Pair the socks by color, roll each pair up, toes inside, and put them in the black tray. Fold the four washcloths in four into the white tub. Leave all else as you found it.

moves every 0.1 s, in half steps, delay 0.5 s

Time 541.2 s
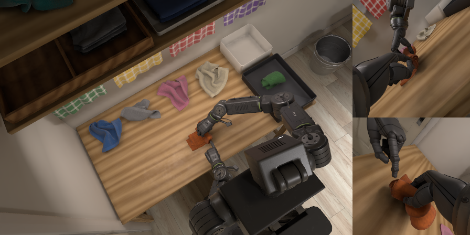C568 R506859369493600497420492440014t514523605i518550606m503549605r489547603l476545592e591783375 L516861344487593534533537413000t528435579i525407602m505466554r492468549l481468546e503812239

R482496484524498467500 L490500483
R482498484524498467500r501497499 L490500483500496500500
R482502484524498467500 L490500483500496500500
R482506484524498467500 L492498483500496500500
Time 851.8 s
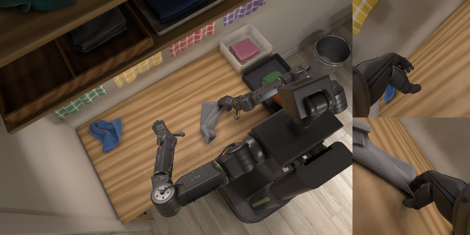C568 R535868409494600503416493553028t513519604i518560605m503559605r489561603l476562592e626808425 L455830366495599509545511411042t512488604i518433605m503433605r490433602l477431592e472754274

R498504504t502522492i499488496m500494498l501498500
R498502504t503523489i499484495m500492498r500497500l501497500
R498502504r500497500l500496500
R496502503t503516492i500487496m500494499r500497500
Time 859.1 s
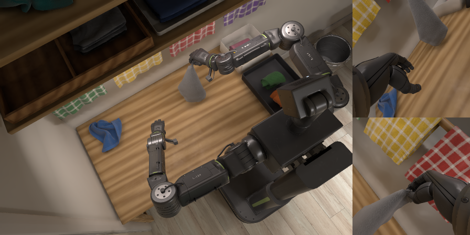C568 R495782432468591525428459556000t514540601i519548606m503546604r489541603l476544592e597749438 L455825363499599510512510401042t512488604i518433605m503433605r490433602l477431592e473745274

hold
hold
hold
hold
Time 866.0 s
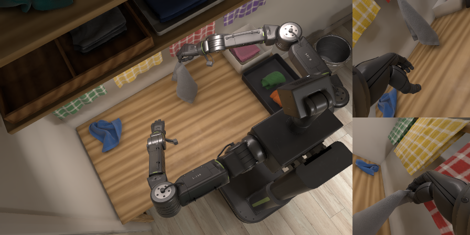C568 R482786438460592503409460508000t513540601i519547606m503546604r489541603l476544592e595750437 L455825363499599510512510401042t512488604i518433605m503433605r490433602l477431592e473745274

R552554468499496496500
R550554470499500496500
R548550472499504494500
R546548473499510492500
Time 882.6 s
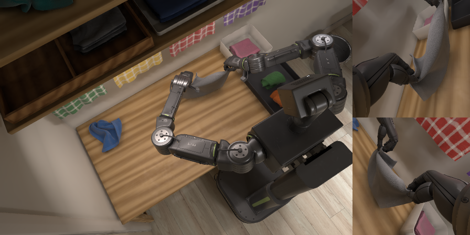C568 R538816443484598512421480558000t514540601i519548606m503546604r489541603l477543592e638778441 L487825429496600502473501404000t513469606i516457606m504457605r489462602l477460592e466770333

R472458543m501492497 L478472528501528504500e517490542
R475462539502506500500 L483476526503526504500
R480470532500504500500 L487480521501522504500
R485476522500504500500m500492496 L490484515501516504500
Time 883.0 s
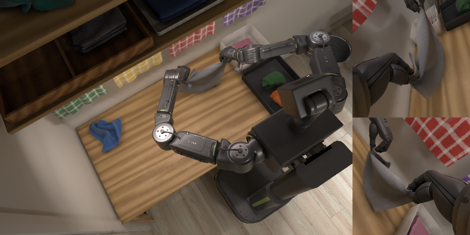C568 R532809451484598512423480561000t514540601i519548606m503546604r489541603l477543592e633774443 L483820433494600504455501411000t513469606i516457606m504457605r489462602l477460592e467769337

R491486511 L495490507502510502500
R498492504
hold
hold
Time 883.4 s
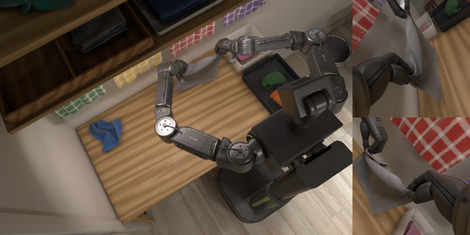C568 R527802458485598513426480564000t514540601i519548606m504546605r489541603l477543592e628770444 L479816439493600506440501420000t513469606i516456606m504457605r489462602l477460592e469768344

hold
hold
hold
hold
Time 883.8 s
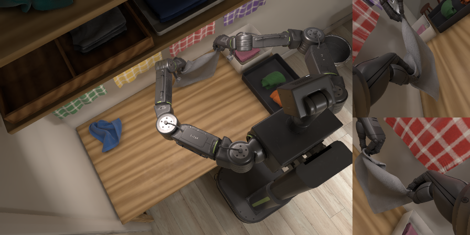C568 R525800461485598513426480565000t514540601i519548606m503546604r489541603l477543592e625769444 L477814440492599507435500424000t513469606i516456606m504457605r489462602l477460592e471768347

hold
hold
hold
hold
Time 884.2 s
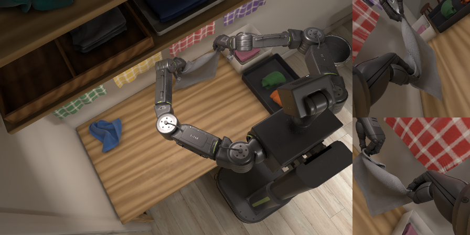C568 R525800461485598513426480565000t514540601i519548606m503546604r489541603l477543592e625769444 L477814440492599507436500424000t513469606i516456606m504457605r489462602l477460592e471768347

hold
hold
hold
hold
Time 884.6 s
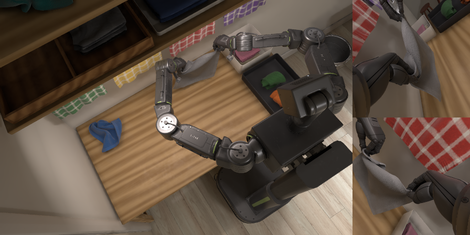C568 R525800461485598513426480565000t514540601i519548606m503546604r489541603l477543592e625769444 L477814440492599507436500424000t513469606i516456606m504457605r489462602l477460592e471768347

hold
hold
hold
hold
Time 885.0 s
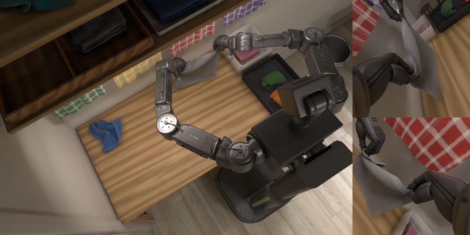C568 R525800461485598513426480565000t514540601i519548606m503546604r489541603l477543592e625769444 L477814440492599507436500424000t513469606i516456606m504457605r489462602l477460592e471768347

hold
hold
hold
hold
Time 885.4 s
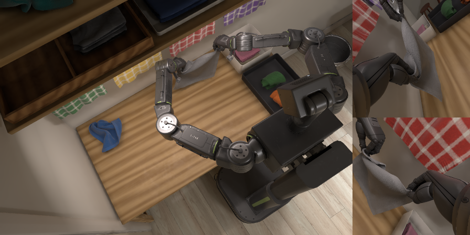C568 R525800461485598513426480565000t514540601i519548606m503546604r489541603l477543592e625769444 L477814440492599507436500424000t513469606i516456606m504457605r489462602l477460592e471768347

hold
hold
hold
hold
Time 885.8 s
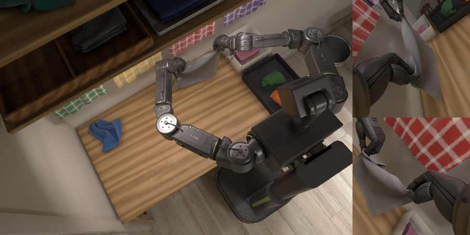C568 R525800461485598513426480565000t514540601i519548606m503546604r489541603l477543592e625769444 L477814440492599507436500424000t513469606i516456606m504457605r489462602l477460592e471768347

R507496489 L508494487498500500500
R513492479498498498500e510492501 L515492474
R522490466497498496500e514488502 L526488457498498500500
R528486457495496495500e514486502 L531488445498498498500
R530486449495496493500 L536488440498498498500
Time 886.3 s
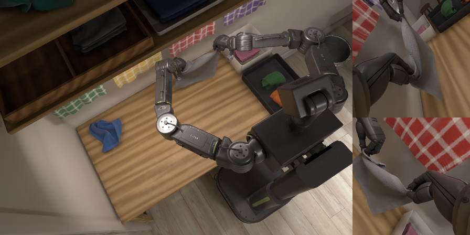C568 R525800461485598513426480565000t514540601i519548606m503546604r489541603l477543592e625769444 L477814440492599507436500424000t513469606i516456606m504457605r489462602l477460592e471768347

R531488447495496493500 L536488438498498498500
R531492447495496493500e516480502 L538490438498498498500
R531494445495496493500e514470502 L538494438499498496500
R533496446495496493500e516462502 L538496436497498496500
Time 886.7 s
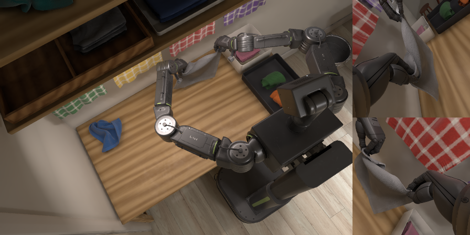C568 R527799458486598513426481564000t514540601i519548606m503546604r489541603l477543592e626768444 L479813437492599506436500423000t513469606i516456606m504457605r489462602l477460592e469767343

R535496444495496493500e518458502 L538498434497496496500
R538500438495496493500e518454502 L541500431497496496500
R541500432495496495500e516448500 L543500427497498496500e496504467
R541502429495496495500e514444498 L546502425495498495500e492494449
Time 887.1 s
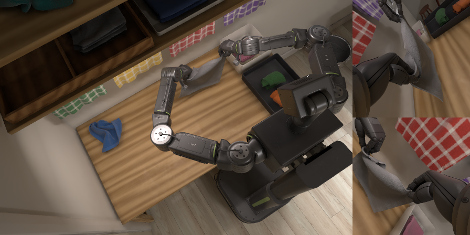C568 R532797449489599510424485563000t514540601i519548606m503546604r489541603l477543592e630766444 L486811427493600506437500422000t513469606i516456606m504457605r489462602l477460592e465766334

R543504429495496495500e510444497 L546504425495498495500e492492451
R538508436495498493500e504452497 L539508432497496496500
R532510450495498493500e502460496 L531510445497496494500
R518516472e494480497 L520516466497498496500
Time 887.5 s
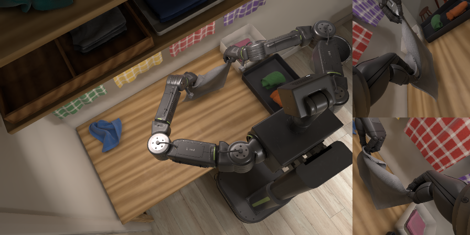C568 R538797440492599507422490561000t514540601i519548606m503546604r489541603l477543592e633759445 L493811416495600504439500421000t513469606i516456606m504457605r489462602l477460592e463765324

R505524495497500496500e496498501 L510524487497500496500
R490538519498502498500e486514502 L502538502
R481550536498504500500 L495548511
R476556543500506500500 L492550515
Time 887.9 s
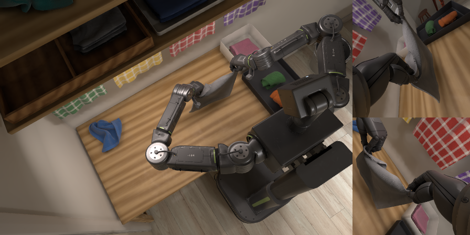C568 R545798428495600504420493560000t514540601i519548606m503546604r489541603l477543592e635749444 L500812403497600502440500420000t513469606i516456606m504457605r489462602l477460592e462764315

R474554545 L490548517
R474550543502506500500 L490542519
R474546543502506502500 L487538523502502500500
R474544545502506502500 L484534528
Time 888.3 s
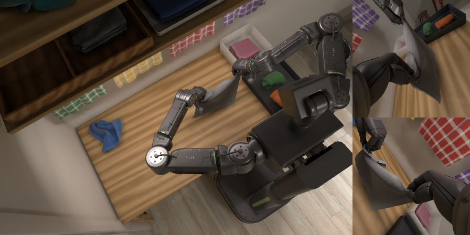C568 R547802425497600502420497560000t514540601i519548606m503546604r489541603l477543592e634748444 L503816399500600500441500419000t513469606i516456606m504457605r489462602l477460592e462765312

R474544547502506502500 L482532530502502498500
R474542547502506502500 L480530534
R474542547502506502500 L480530534502502498500
R474542547502506500500 L479530536
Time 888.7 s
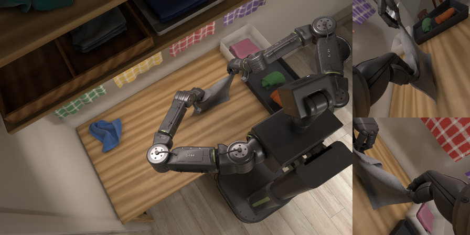C568 R542812433498600502422497562000t514540601i519548606m503546604r489541603l477543592e631753445 L501825402500600500441500420000t513469606i516456606m504457605r489462602l477460592e463769315

R474542547502506500500 L479530536502502500500
R474542545502506502500 L481528536504502500500
R474542543502508502500 L482530534
R476544543 L480532534502502500500
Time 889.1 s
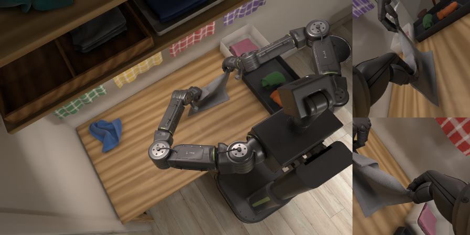C568 R537820441497600502424496565000t514540601i519548606m503546604r489541603l477543592e627758445 L497831408501600501440501420000t513469606i516456606m504457605r489462602l477460592e464772320

R477546541502506502500 L482532532502502498500e515518538
R476546543502506502500 L482532532
R477548541502506502500 L482532532
R477548541502506500500 L482532532502502500500
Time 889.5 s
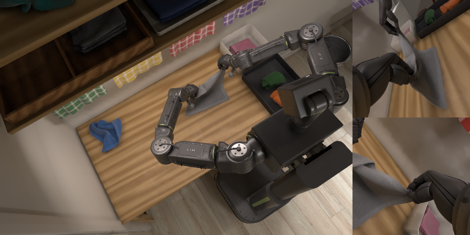C568 R532827450497600503427496568000t514540601i519548606m503546604r489541603l477543592e623763444 L493837414502600502439502421000t513469606i516456606m504457605r489462602l477460592e465776325

R477548539502506500500 L482532532
R477548539502506500500 L482534530502502500500
R477550539502506502500 L482534530504502500500
R479550538502506502500e450530480 L482534532
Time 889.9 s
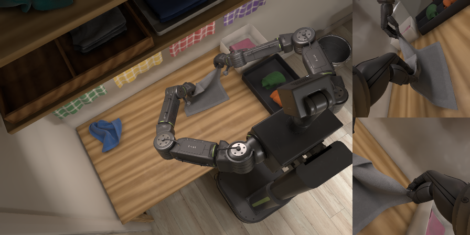C568 R527836458496600504429495571000t514540601i519548606m503546604r489541603l477543592e617768443 L489843420503600503438504422000t513469606i516456606m504457605r489462602l477460592e468779331

R479550538502506502500 L482534530502502500500
R481548536502506502500 L484530530
R482544532502506502500 L487528527502502500500
R487534525 L489522521
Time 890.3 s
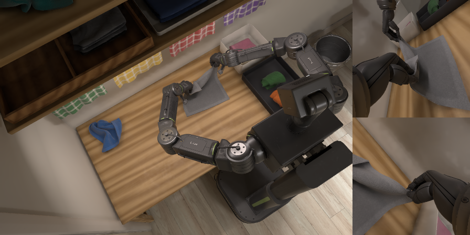C568 R522844465497600504432495573000t514540601i519548606m503546604r489541603l477543592e611774441 L486849426503600503437505423000t513469606i516456606m504457605r489462602l477460592e471784338

R490524517502504500500 L492516513502500500500
R497514510 L497508508
hold
hold
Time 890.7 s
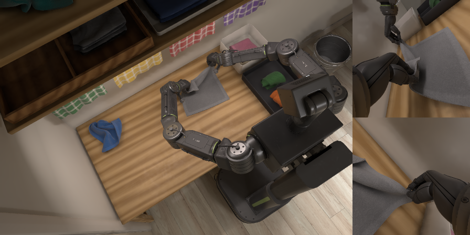C568 R518854472496600505434494575000t514540601i519548606m503546604r489541603l477543592e603779437 L482855432504600504436506424000t513469606i516456606m504457605r489462602l477460592e477788345

L502498498
hold
hold
hold
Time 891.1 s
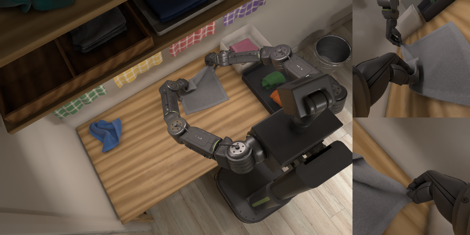C568 R515859476496600505436493577000t514540601i519548606m503546604r489541603l477543592e597783433 L480859435505600505436507424000t513469606i516456606m504457605r489462602l477460592e481790350

R500498496
L504496497
hold
hold
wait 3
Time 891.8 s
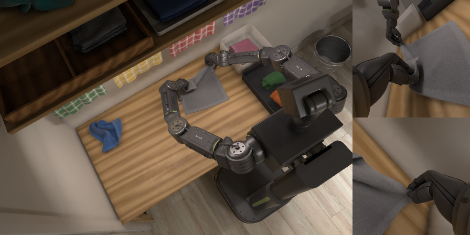C568 R515859476496600505436493577000t514540601i519548606m503546604r489541603l477543592e596783433 L480859435504600505436507424000t513469606i516456606m504457605r489462602l477460592e481790350

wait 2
R502498498 L502498498
R500500500t502519490i498483493m500494497r500501500l499501500 L502500498t501480493i500510496m500503498r500499500l500499500
R500500502t500504498i498494497m500501499r500507500l499506500 Lt500491497i501502499m500498500r500493501l500496500
R500500502t499493502i498499499m500502500l500506500 Lt499495498i501501499m500499500r500494500l499495500
R500500502t498483503i496507499m501509501r500513501l500512500 L504500499t499502498i501495499m500493500r500489501l499492500
R500502502t499486503i498501499m501504501r500504500l500505500 L504502499t499496498i501496500m500498500r500498500l500497500
R500502504t500486502i498507500m500507501r500507499l500507500 Lt500502498i501492498m500494500r500495500l500494500
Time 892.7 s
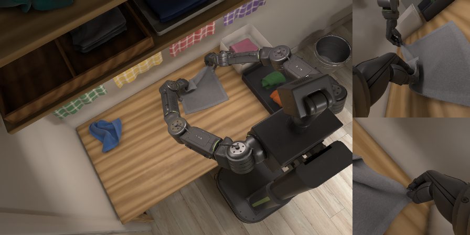C568 R515859476496600505436493577000t514540601i519548606m503546604r489541603l477543592e596783433 L480859435504600505436507424000t513469606i516456606m504457605r489462602l477460592e481790350

Rt500496500i500502500m500502500r500502499l500503500 L502500496t500501499i500495499m500498500r500498500
R500500502t500494500i500507500m500507500r500508500l501507500 L502500496t500508500i500493500m500493500r500492500l500494500
R500500502t500491500i500511500m500510500r500510500l500512500 Lt500512501i500490501m500489500r500492500l499489500
Rt500490500i500511500m500511500r500510500l500511500 L502500498t500516501i500486501m500488500r500489500l500487501
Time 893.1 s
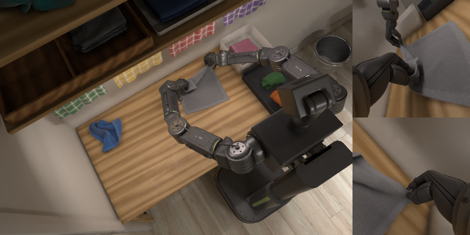C568 R515860477496600505436493577003t513534603i519550605m503550605r489549603l477550592e595784432 L480859435504600505436507424002t513470606i517455606m504455605r489455602l477455592e481790350

Rr500507500l500507499 Lt500513500i500489500m500488500r500487500l500489500
Rl500503499 Ll501491499
R504494497
R505484495 L500488496500494500500t500501500
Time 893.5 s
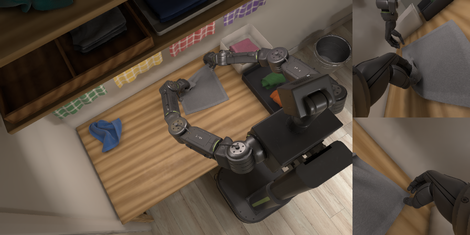C568 R514860478496600505436493577021t513522604i517555605m504556605r489556602l477557592e594785431 L480860435504600505436507424010t513471604i518448605m504449605r489449602l477449592e481791351

R505468491500502500500 L501478494500488500500l500499500
R511454479500506500500 L499466492500478500500
R514446466500508500500 L499458488500472500500
R522448452500508500500e541464529 L498454484500470500500e459464459
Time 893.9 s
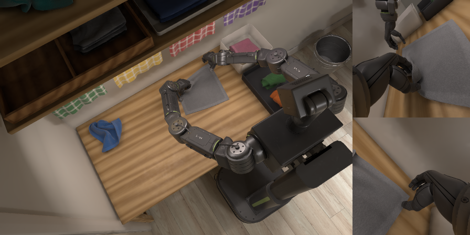C568 R514861478496600505436493577041t512513604i517566605m503567606r489566602l477568592e593785430 L480860435504600505436507424039t513487604i518434605m504435605r489435602l476434592e482791351

R526458441500508500500e539470525 L501454478500468500500
R528468433500508500500e534476520 L502460470500468500500
R529478429500508500500 L502464464500468500500
R529488427498508500500 L505474458500468498500
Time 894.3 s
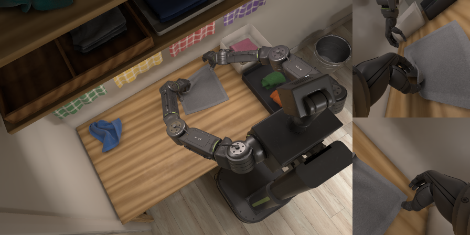C568 R514856477496600505437493578041t512513604i517566605m503567606r489567602l477569591e596782433 L480857435504600505441507420042t512488604i518434605m504434605r489433602l477431591e479789347

R529494427498508500500 L506482454500468498500
R529500427498508500500 L508492453500468498500
R529504427500508500500 L510500453500468498500
R529510427500508500500e508512499 L512508453500468500500
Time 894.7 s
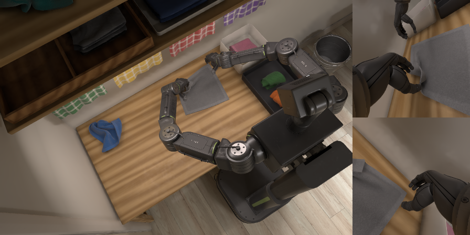C568 R518849468496600506441492581041t512513604i517566605m504567606r489567602l477569591e603777438 L479850432502600506457506410042t512488604i518434605m504434605r489433602l477431591e471782339

R529514427500508500500e502514496 L512516455500468500500
R529518429498508498500e501518494 L511522457500468500500
R529522431498508498500e499524492 L511526461500468500500
R526526433498508500500e497528490 L511528463500468500500
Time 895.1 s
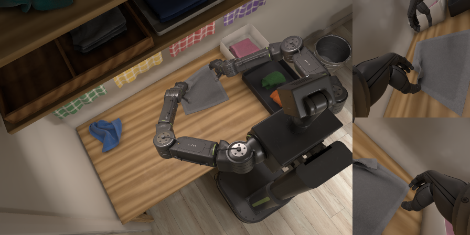C568 R523847455496600506446493584041t512513604i517566605m504567606r489567602l477569591e608777440 L480846424501600506475506403042t512488604i518434605m504434605r489433602l477431591e467777330

R526530435500508500500e496530487 L508530467500466500500
R524532438500508500500e492528487 L510530471502468500500
R523532446500508500500e485520488 L509530475502472500500
R517528458e483510492 L507526479500478500500
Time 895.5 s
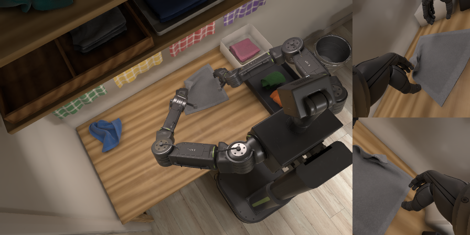C568 R528849443496600507450492586041t512513604i517566605m504567606r489567602l477569591e610779439 L482849416500600507494507400042t512488604i518434605m504434605r489433602l477431591e466778322

R514522469500504500500e484502496 L506520485500484500500
R508512481 L505510493500490500500
L504504497
hold
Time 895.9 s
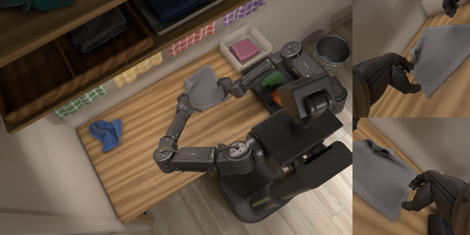C568 R532854432497600506454493589041t512513604i517566605m504567606r489567602l477569591e610784437 L483854411499600507514507401042t512488604i518434605m504434605r489433602l477431591e467784317

hold
hold
hold
R502500500
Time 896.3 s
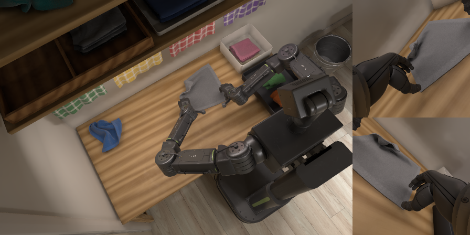C568 R535859426497600507457493590041t512513604i517566605m504567606r489567602l477569591e607786436 L484858408499600507525507403042t512488604i518434605m504434605r489433602l477431591e468788315

R502500502
L502500500
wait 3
R504506499 L502506498
R504516500 L502514498
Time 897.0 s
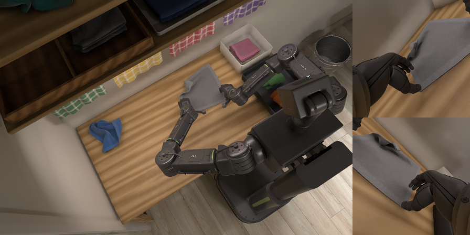C568 R535859426497600506457493590041t512513604i517566605m504567606r489567602l477569591e607786436 L484858408498600507526507404042t512488604i518434605m504434605r489433602l477431591e469788315

R504526500 L502526498
R502534500 L502532498500498500500
R504536500 L502536496
R504534499 L504534497
R504526499e493510493 L504526499500498502500
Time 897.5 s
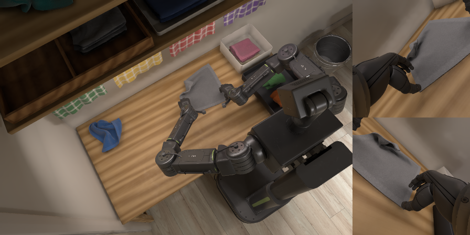C568 R535859426497600506457493590041t512513604i517566605m504567606r489567602l477569591e607786436 L484859408498600507526507404042t512488604i518434605m504434605r489433602l477431591e469789315

R502520498 L502518498
L500510498
hold
hold
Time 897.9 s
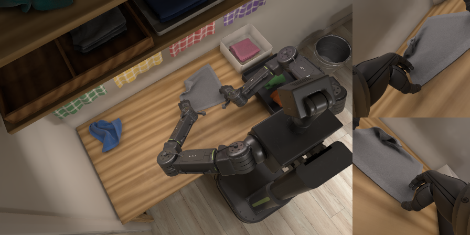C568 R535865426497600506457493590041t512513604i517566605m504567606r489567602l477569591e607789435 L484864408499600507526507404042t512488604i518434605m504434605r489433602l477431591e470791316

Rt501499500 L502500500
Rt501505500i500495500m500495500r500495500l500494500 Lt500495500i500505500m500505500r500505500l500506500
hold
Ri500495500m500495500 Li500505500m500505500r500505500
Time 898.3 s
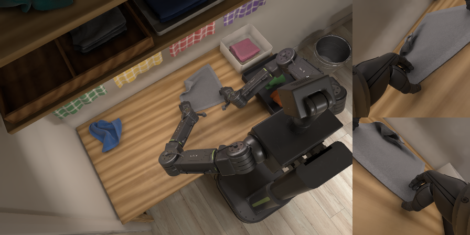C568 R535868426497600506457493590041t512512604i517566605m503567605r489567602l477569591e606790434 L484868407498600507527507404042t512488604i518434605m504434605r489433602l477431591e471794317

Rt501506500m500499500r500495500l500496500 Lt500497500i500502500m500501500r500505500l500505500
Rt502519496i500491498m500495498l500496500 Lt501491498i500504499m500502499r500505500l500505500
Rt503531490i500485496m500492497r500496500l500496500 Lt501485497i500507499m500503499r500504500
Rt503531488i500483495m500490497r500496500l500496500 Lt501486497i499508499m500504500r500503500l500503500
Ri500487496m500492498r500495500l500496500 Lt501491498i499506499m500504500r500503500l500503500
